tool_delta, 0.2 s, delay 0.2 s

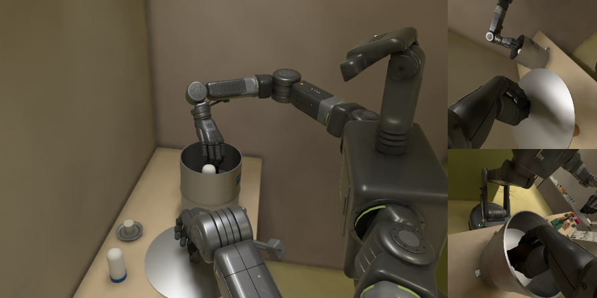R -7 645 956, -1 100 -1, 49 -1 -87, 34, tips 16 22 124, 22 71 125, 4 72 126, -12 66 121, -28 67 109. L -34 547 474, -33 94 9, -2 8 -100, 18, tips 14 -32 124, 21 -64 125, 3 -66 125, -12 -60 122, -28 -63 110. Base. Camera 854, 2 54 84, 100 -4 0

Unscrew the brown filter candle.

R500499500501502403485t504544480i498474491m500484494r500500500l500500500 L500500499500500500485t502489497i500509497m500503499r500500500l500500500 B500500500
